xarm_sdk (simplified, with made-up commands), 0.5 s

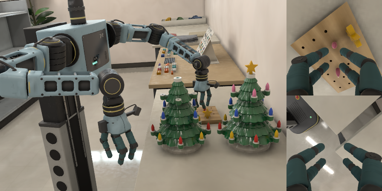R 344 -364 963, 0 0 -100, 87 -50 0, 38, tips 18 -27 131, 19 27 131, -19 27 131, -19 -27 131. L 477 370 834, 0 0 -100, -31 -95 0, 22, tips 19 19 131, 19 -19 131, -19 -19 131, -19 19 131. Base. Camera 690 -1040 1406, -33 88 -33, 94 32 -9
right.set_servo_cartesian([344.1, -364.3, 963.4, 179.9, -0.2, 60.1])
right.set_gripper_position(287)
right.move_thumb(18.5, -26.7, 131.2)
right.move_index(18.6, 27.1, 131.3)
right.move_middle(-18.6, 26.8, 130.9)
right.move_ring(-18.6, -26.6, 131.1)
left.set_servo_cartesian([476.8, 369.7, 834.0, -179.8, -0.2, -18.0])
left.set_gripper_position(164)
left.move_thumb(18.5, 18.8, 130.6)
left.move_index(18.6, -18.9, 131.0)
left.move_middle(-18.6, -18.8, 130.9)
left.move_ring(-18.6, 18.7, 130.6)
base.move(0.0, 0.0, 0.0)

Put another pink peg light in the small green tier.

right.set_servo_cartesian([344.1, -364.4, 963.4, 179.9, -0.1, 60.1])
right.set_gripper_position(288)
right.move_thumb(18.4, -27.3, 130.5)
right.move_index(18.6, 27.0, 131.4)
right.move_middle(-18.6, 27.0, 130.9)
right.move_ring(-18.6, -26.3, 131.2)
left.set_servo_cartesian([477.1, 367.6, 805.6, -179.8, -0.2, -18.0])
left.move_thumb(18.5, 18.7, 130.5)
left.move_index(18.6, -19.8, 131.0)
left.move_middle(-18.6, -19.2, 131.0)
left.move_ring(-18.6, 19.0, 130.7)
base.move(0.1, 0.1, 0.0)
